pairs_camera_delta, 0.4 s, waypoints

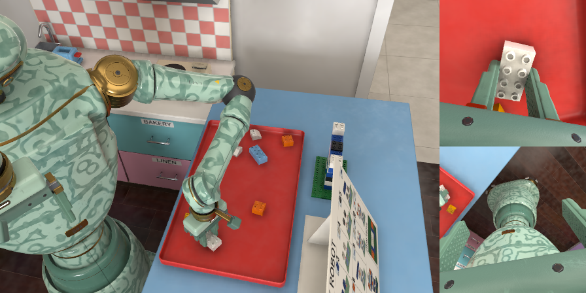R -274 133 573, 6 68 73, -75 52 -42, 110. L -29 242 1058, 6 69 73, -69 55 -47, 30. Base. Camera 964, -6 -68 -73

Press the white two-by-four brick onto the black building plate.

R: position x=+0 y=+0 z=+0 rotation rx=+0.1 ry=+0.0 rz=+0.1 | L: position x=+27 y=-58 z=-36 rotation rx=+0.3 ry=+5.5 rz=+5.6 grip=-10 | base forward=+0 left=+0 turn_left=+0.0
